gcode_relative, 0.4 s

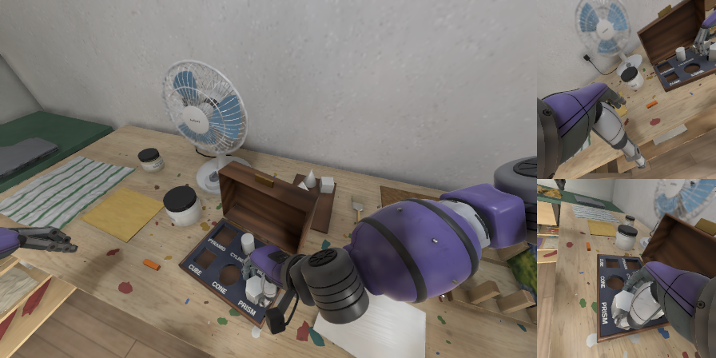R 299 27 208, -14 26 -96, 88 48 0, 45, tips 15 16 124, 24 76 126, 7 77 126, -10 40 65. L 272 389 325, 0 0 -100, -96 29 0, 96, tips 15 12 123, 21 -106 124, 4 -106 125, -13 -107 122. Base. Head 0 43. Camera 142 0 671, 73 0 -68, 0 -100 0

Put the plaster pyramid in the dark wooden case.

T1 G91 G1 X2.6 Y3.7 Z28.5 A-0.7 B-0.2 C-1.2 S45.5
